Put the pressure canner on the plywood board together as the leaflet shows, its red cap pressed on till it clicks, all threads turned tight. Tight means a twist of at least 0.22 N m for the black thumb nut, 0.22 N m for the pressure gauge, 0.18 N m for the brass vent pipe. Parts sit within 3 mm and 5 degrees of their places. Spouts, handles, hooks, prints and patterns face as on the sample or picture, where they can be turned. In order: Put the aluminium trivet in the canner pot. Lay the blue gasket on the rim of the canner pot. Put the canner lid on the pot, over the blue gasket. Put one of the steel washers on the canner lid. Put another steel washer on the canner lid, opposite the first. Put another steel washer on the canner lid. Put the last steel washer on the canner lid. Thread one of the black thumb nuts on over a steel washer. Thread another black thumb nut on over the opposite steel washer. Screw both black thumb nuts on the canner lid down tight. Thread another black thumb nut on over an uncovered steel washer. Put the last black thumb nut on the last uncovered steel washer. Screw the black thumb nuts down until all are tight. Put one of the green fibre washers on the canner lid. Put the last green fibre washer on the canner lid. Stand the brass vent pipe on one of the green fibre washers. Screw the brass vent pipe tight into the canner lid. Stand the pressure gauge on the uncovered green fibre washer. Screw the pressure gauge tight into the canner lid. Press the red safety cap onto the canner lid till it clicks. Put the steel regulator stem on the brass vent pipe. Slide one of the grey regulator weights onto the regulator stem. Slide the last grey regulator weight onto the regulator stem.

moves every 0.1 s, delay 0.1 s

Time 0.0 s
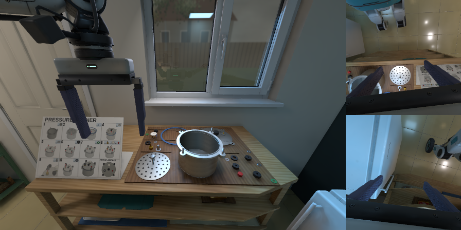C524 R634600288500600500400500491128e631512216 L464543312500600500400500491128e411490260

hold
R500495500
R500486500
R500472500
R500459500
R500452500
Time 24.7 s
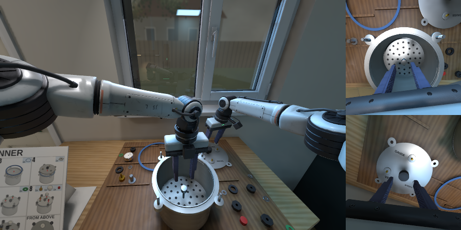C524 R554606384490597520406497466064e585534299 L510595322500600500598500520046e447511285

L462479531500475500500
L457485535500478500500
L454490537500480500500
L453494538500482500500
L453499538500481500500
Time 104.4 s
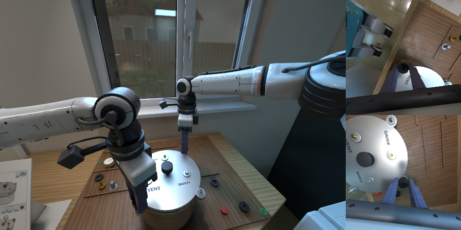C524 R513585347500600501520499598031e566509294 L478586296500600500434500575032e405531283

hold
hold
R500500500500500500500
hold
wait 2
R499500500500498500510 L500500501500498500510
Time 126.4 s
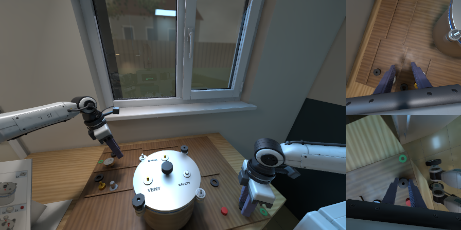C524 R567625312500600500472500404030e625536270 L435601359521596517565499424050e394535276

L482512525503465499500
L483511523503465499500
L484511521503465499500
L484510518503466500500
L485510516503466500500
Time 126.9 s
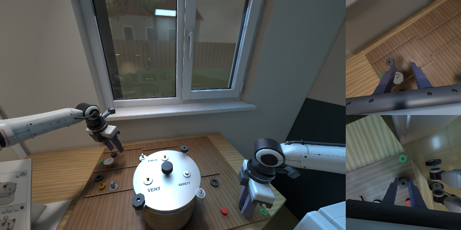C524 R567625312500600500472500404030e625536270 L425607372506595532598500481050e397536279

L487509514503465500500
L488508512503465501500
L489507510503465501500
L490507507503465501500
L492507504503467502500
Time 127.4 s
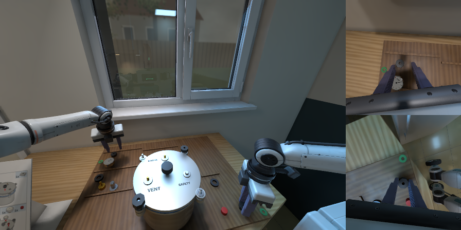C524 R567625312500600500472500404030e625536270 L418612378483593533589500546050e406537285

L494506501502470502500
L497504500501477501500
L498502500501486501500
L499501500501494501500
hold
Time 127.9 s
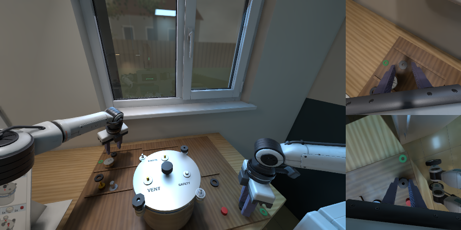C524 R567625312500600500472500404030e625536270 L416614379468591525561500579050e419541290

L500500500500500500500
hold
R500499500 L500501500
R500493500 L499505501500502500500
R500486500500498500500 L497511502500503500500
R498483500500491500500 L496516502499505500500
R494482498499483500500 L496519503499506500500
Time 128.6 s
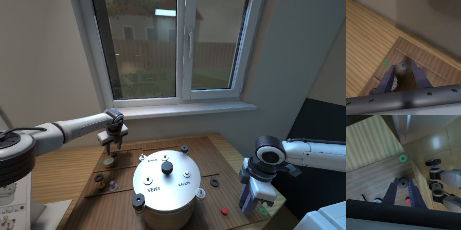C524 R567622312500600500473500404030e626535269 L415617379468591525562500578050e419542290

R486476496499475500500 L497516502
R479471494500472500500 L498510501
R478474493500475500500e490485509 L499504501
R479479494500479500500 L500501501501500500460
R476478494500476500500 L501500500501500500460
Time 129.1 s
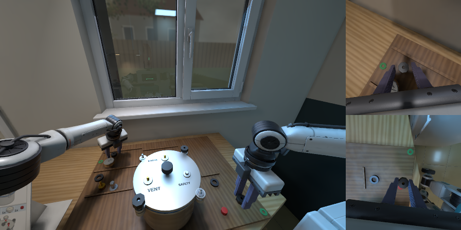C524 R559608310500600500516500401030e623530272 L413624380469592526567501575050e420546290

R472474492500471500500 L500499500500500500460
R469471491500469500500 L499499500500500500460
R468471491499468501500e480482513 L500500500500500500490
R468471491499467501500 L500500500500500500490
R470471492500467500500 L500500500500500500490
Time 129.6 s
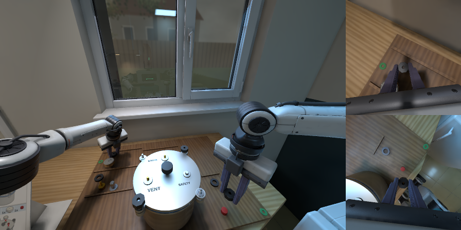C524 R543594305500600500566500425030e613522279 L413623380469591527566500575031e419546290

R474475493500472500500 L500500500
R478480494500477501500
R479482494500479501500e483490507
R478483494500479500500e481488507
R479488494500476500500e482493508
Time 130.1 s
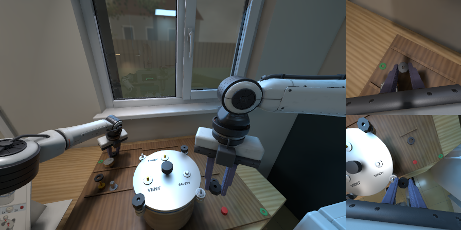C524 R529580301500600500595500468030e602515285 L413623380469591527566500575031e419546290

R484495496500475500500e486500508
R491502497499480500500e493503506 Le501497500
R497505499500488500500
R499503500500494501500
hold
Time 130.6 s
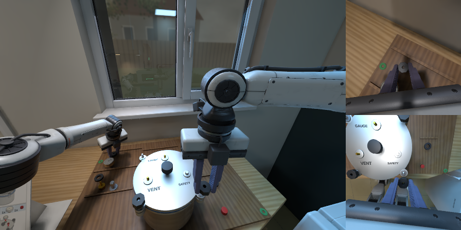C524 R522578299500600500600500506030e596514288 L413623380469591527566500575031e420545290

hold
hold
hold
R500501505 L500493500
R500502509 L501484499500501500500
R499502510501500499500 L506473496500506500500
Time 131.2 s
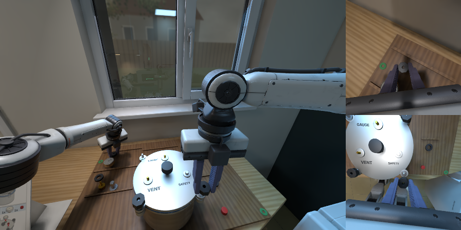C524 R522578300500600500600500508030e596515288 L413622380469591527567500575031e420545290

R499502510 L511464491500510500500
R499504506 L519458483499514499500
R500507501 L528456477499516499500
R501508500 L534459471499515500500
R501507500 L537465467499514500500
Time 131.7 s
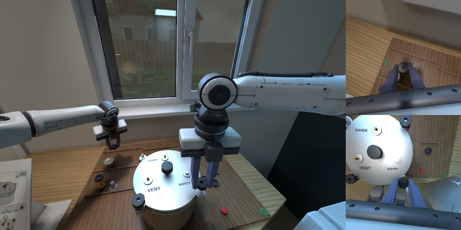C524 R521581304501600500600499508030e595516290 L422602373476591533581500559031e408530284

R500505500 L540471465499514500500e489475485
L542476463499513500500e494477487
R500500500 L543480461499511500500
L544483461499509500500
L545483461499509499500
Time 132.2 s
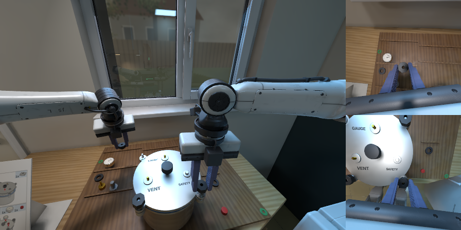C524 R522583304500600501600500508030e595517290 L445586354484591538593501537031e402516276

L544484461499510499500
L541486464499511500500
L537488469499512500500
L526493479499512500500
L514497489499510500500
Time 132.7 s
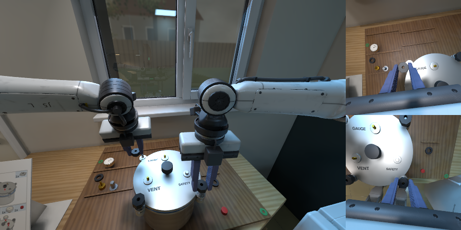C524 R521583304500600501600500508030e595517290 L467578334492591540598501517031e405509274

L506500496
hold
hold
L500500500500501500500
hold
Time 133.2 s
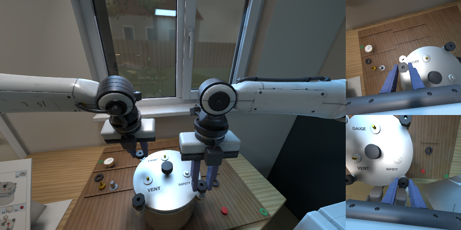C524 R521583304500600501600500508030e595517290 L471577331496592540600501509031e405509274

hold
L499501508e502498500
L498501516501500500500
L498501519
L498502517501500499500
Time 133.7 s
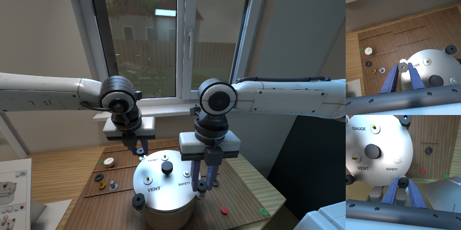C524 R522583304500600501600500508030e595517290 L471578335496591540600501508031e406509274

L498505510
L499507503
L500508500
L500507500
L500504500
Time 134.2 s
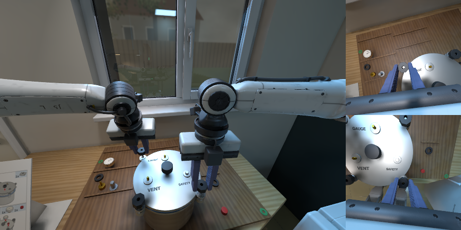C524 R521583304500600501600500508030e595517290 L470581339497591541600500508031e406511276

hold
L500500500
hold
R500501500 L500501500
R500504500 L500504500
R500507500500504500500 L500507500500500500511
R500505500500523500500e500496498 L500505500
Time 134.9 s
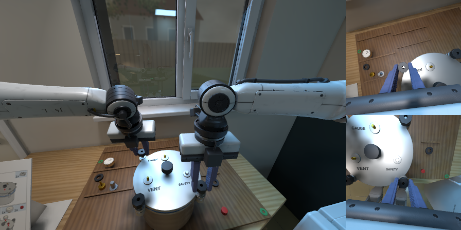C524 R521584304500600501600500507030e595517290 L470583339497591541600500508031e406512276

R500502500500543500500e499490496
R500501500500552500500
R500501500500554500500e498489496 L500501500498498500500
R500501500500554500500 L500501501492493499500
R500501500500554500500e498488494 L500501500486487498500
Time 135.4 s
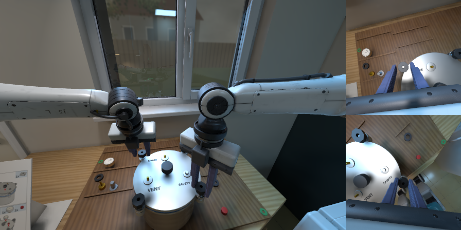C524 R522585304501600500570500429030e595513289 L470584339496592538599500511042e407513277

R500501500500554500500 L500501500483480496500
R499501500500554500500e497487494 L500501500483474494500
R499501500500554500500 L500502499484469493500
R499501500500554500500e497487493 L500502499486464492500
R499501501500554501500 L500501500492458494500
